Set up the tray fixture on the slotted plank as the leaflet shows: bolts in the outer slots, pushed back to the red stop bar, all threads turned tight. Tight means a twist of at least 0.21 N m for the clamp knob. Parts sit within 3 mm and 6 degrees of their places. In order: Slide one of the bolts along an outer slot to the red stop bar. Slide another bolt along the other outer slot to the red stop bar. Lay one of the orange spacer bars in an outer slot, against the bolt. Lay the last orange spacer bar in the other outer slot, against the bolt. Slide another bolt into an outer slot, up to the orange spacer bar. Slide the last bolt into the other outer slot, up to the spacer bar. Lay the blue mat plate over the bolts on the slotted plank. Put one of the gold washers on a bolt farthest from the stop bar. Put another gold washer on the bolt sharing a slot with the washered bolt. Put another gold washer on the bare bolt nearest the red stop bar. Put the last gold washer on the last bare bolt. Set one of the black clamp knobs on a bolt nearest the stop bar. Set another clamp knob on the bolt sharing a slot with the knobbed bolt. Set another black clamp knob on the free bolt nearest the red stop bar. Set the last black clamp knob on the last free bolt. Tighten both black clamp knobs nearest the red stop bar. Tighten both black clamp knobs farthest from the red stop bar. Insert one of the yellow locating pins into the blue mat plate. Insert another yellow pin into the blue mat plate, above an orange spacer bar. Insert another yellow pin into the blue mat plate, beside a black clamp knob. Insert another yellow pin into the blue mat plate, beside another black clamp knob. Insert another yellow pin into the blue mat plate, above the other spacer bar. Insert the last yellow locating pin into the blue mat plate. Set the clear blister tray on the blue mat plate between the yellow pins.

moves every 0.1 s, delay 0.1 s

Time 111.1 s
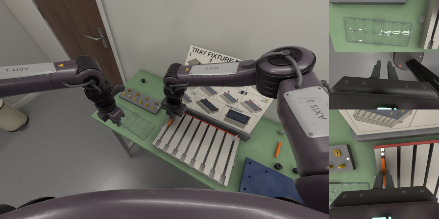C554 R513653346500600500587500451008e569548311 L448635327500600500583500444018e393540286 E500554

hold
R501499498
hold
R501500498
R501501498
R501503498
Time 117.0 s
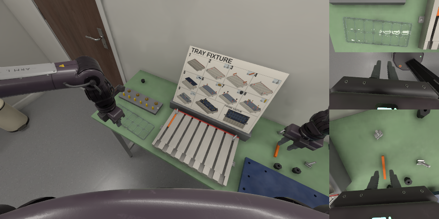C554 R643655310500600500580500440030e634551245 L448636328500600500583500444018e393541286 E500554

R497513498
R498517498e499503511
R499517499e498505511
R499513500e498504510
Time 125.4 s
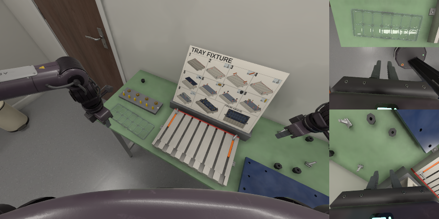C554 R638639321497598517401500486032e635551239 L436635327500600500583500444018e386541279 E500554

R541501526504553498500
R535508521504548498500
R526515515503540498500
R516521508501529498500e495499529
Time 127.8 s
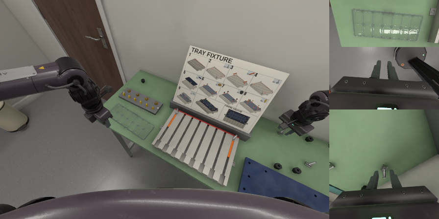C554 R658660333522597510456500590032e629553264 L436635327500600500583500444018e386541278 E500554

hold
hold
R499498499500500500468
R498498499
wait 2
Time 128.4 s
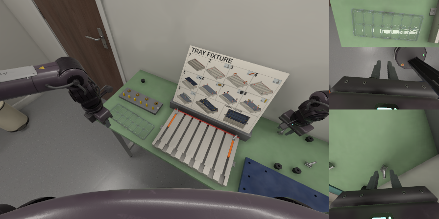C554 R658660334521597510456500590032e629553264 L436635327500600500583500444018e386541278 E500554

hold
hold
hold
hold
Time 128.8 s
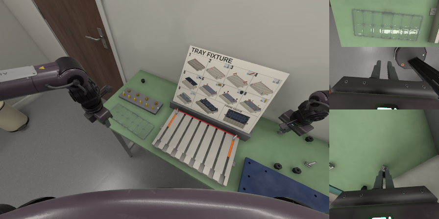C554 R658660334521597510456500590006e629553264 L436635327500600500583500444018e386541278 E500554

hold
hold
R499499498
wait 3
R500482499500498500500 L488500499
R499466499500497500500 L478500499
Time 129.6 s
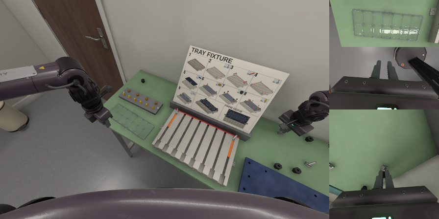C554 R658659333521597510456501590006e630553262 L435635327500600500583500444018e385542277 E500554

R494457498500496500500 L475499498
R488458495500492499500 L479499498
R471469492500478499500 L488499499
R454482489500463500500 L496500499
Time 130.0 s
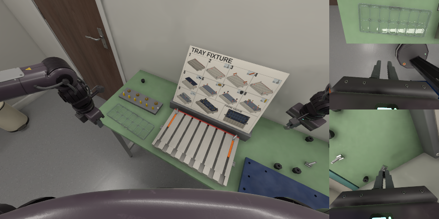C554 R655642332521597513445500584006e633550251 L426635327500600500583500444018e382542272 E500554

R443492485500457500500
R438498483499456501500
R436500483499456501500
R435500483500456501500
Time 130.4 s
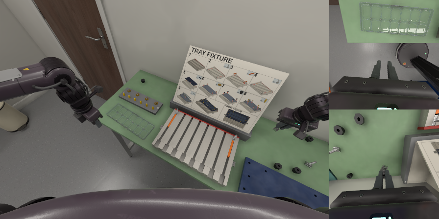C554 R629639326509597522406501533006e635551239 L426635327500600500583500444018e382542273 E500554

R435500482500456500500e499503491
R435500481500456500500e499503498
R436499480499456501500e499500506
R436499480499456501500e500498514
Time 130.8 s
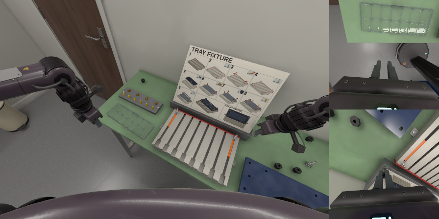C554 R601638318493597523406501467006e635551237 L426635327500600500583500444018e382542272 E500554

R436500480500456501500
R436500480500456501500
R437500484500456500500e494492546 Le501500501
R437500488500456500500
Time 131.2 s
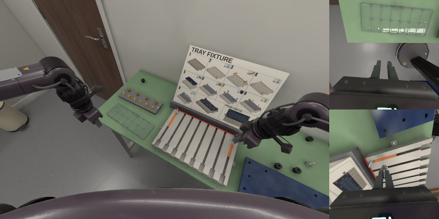C554 R573639309480597513447500415006e634549251 L426635327500600500583500444018e382542273 E500554

R437499494500456500500
R437499497499456500500
R438499502499456501500e458489573
R438499505500457501500
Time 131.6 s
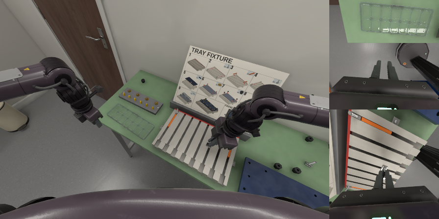C554 R546639307477597496514499401006e620545281 L426636327500600500583500444018e382543272 E500554

R439499506501457500500
R439499506500457500500
R440499506500457501500e426492544
R441500506500457501500 Le502496503
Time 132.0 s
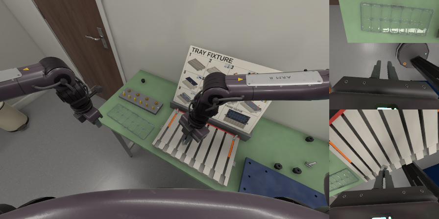C554 R519639310484597482572499431006e591542304 L426635326500600500583500444018e383543272 E500554

R446505506501457501500
R454511505501460501500
R471518503501469500500
R487522501501479501500
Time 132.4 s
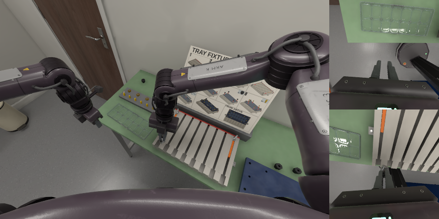C554 R497643312497597476599499486006e561541311 L426636326500600500583500444018e383542272 E500554

R498515500500489501500
hold
hold
L500499499
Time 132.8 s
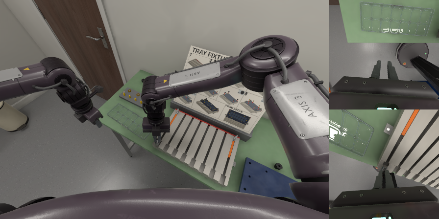C554 R495648313500597475600500501006e557543311 L427635326500600500583500444018e383542272 E500554

hold
hold
R502500499
L503498498
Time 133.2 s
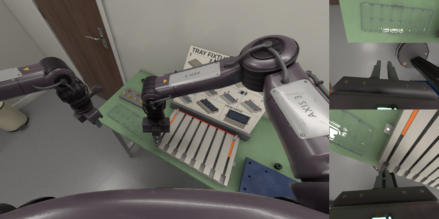C554 R495648313500597476600500501006e557543311 L426636326500600500583500444018e383542272 E500554

hold
hold
hold
hold
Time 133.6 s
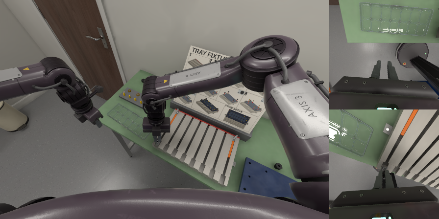C554 R495648313500597476600500501006e557543311 L427635326500600500583500444018e383542272 E500554

R502501499
R502503499
R502504499 L501499499
R501505499
R501505499
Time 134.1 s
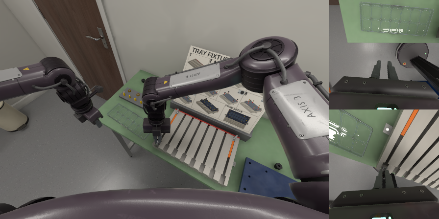C554 R495650313500597475600500501006e557544311 L427635326500600500583500444018e383542272 E500554

R501505499
R501505499
R501504499
hold
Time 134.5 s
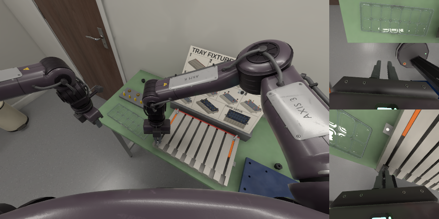C554 R495653313501597475600500501006e556546311 L427635326500600500583500444018e383542272 E500554

R502500500
R503500502
R504500504
R504499504
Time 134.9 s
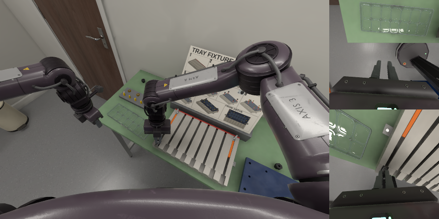C554 R496653314500597475600500501006e557546311 L427635326500600500583500444018e383542272 E500554

R504499504
R503499503
R502499500
hold
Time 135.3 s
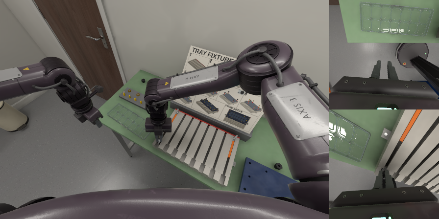C554 R497653316500597475600500500006e557546311 L427635326500600500583500444018e383542272 E500554

hold
R508499510
R515499522
R518499528
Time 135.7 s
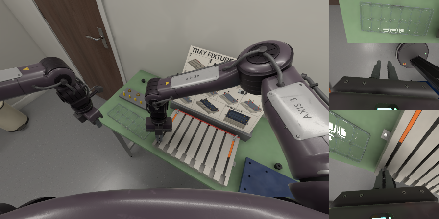C554 R499653319500597476600500501006e558545311 L427635326500600500583500444018e383542272 E500554

R518500528
R516500525
R513499520
R509499513
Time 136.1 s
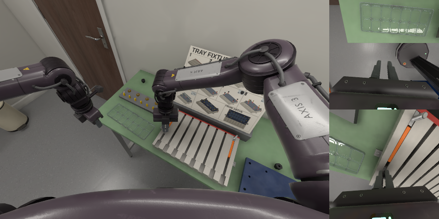C554 R506653332500597475600500501006e558545311 L427635326500600500583500444018e383542272 E500554

R505499506
R503499502
R502499500501500500500
hold
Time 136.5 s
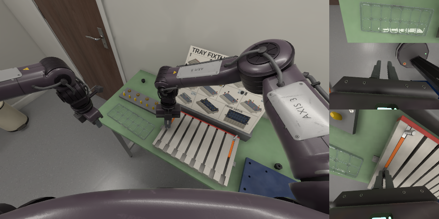C554 R507653334500597475600500501006e558545311 L427635326500600500583500444018e383542272 E500554

hold
R502500500500500500512
hold
hold
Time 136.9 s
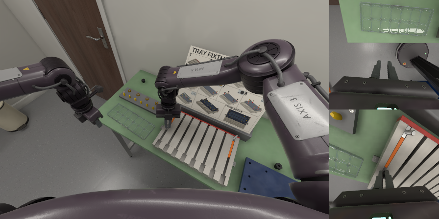C554 R507653334500597475600500501006e558545311 L427635326500600500583500444018e383542272 E500554

hold
hold
hold
R500491498
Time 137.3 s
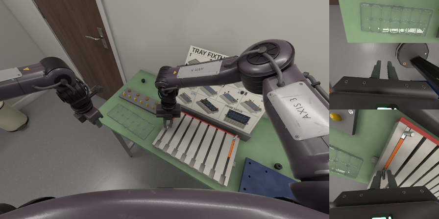C554 R507653334500597475600500501018e558545311 L427635326500600500583500444018e383542272 E500554

R501477499e502484499
R501469499e502479498
R501469498
R501477498
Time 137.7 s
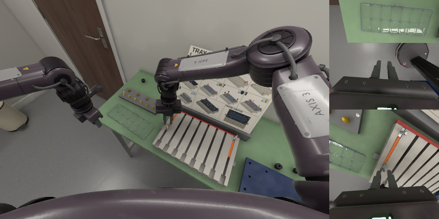C554 R507642334500597476600500501018e560537310 L427635326500600500583500444018e383542272 E500554

R502490499
hold
R501500499
hold
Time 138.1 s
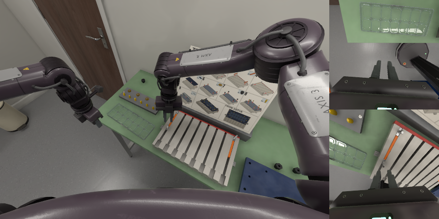C554 R507639334500597475600500501018e560536310 L427635326500600500583500444018e383542272 E500554

R501499498 B500499497
B499495487
B497489472
B495483458
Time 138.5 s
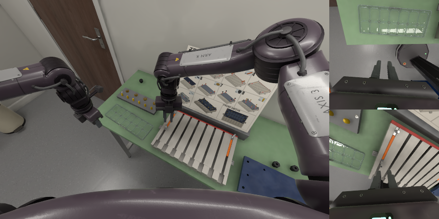C554 R508639334501597475600499501018e563536310 L428636326500600500583500444018e385542272 E500554

B494479447
B493475438
B492473432
B491472429
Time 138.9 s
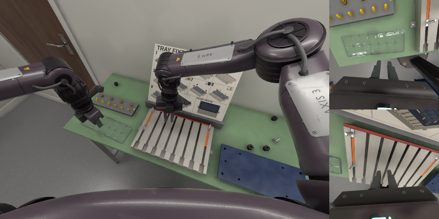C554 R507639334500597475600500501018e561535310 L427635326500600500583500444018e383542272 E500554

B491473430
B492474433
B493476439
B494480449
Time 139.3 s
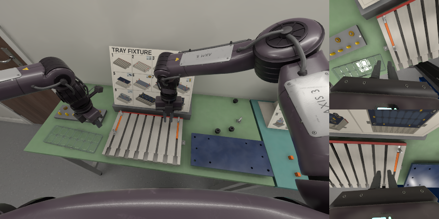C554 R507639334500597475600500501018e560536310 L426635326500600500583500444018e382542272 E500554

B495485460
B497490473
B499495488
hold
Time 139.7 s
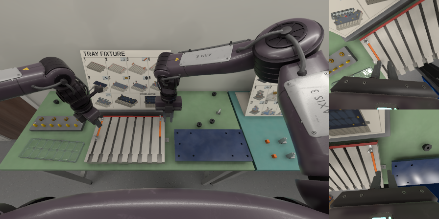C554 R506639334500597476600500501018e559536310 L426635326499600500583500444018e382542272 E500554

hold
hold
hold
hold
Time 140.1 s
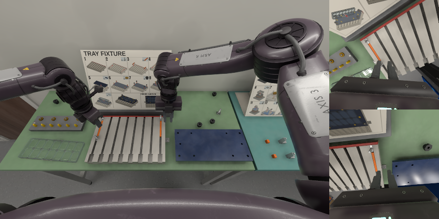C554 R507639334500597475600500501018e561536310 L427635326500600500583500444018e384542272 E500554

hold
hold
hold
R516499505501493500514
